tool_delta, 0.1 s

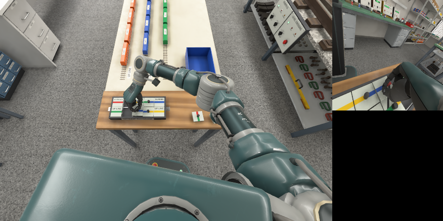R -146 620 286, 8 96 -26, -77 -11 -63, 0, tips 15 38 124, 15 63 125, 7 44 71, -10 41 63, -21 39 57. Base. Head 11 66. Camera 675, 0 91 41, 100 0 0

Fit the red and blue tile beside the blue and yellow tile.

R503500503500501500499t500502499i500498500m500500500r500500500l501500501
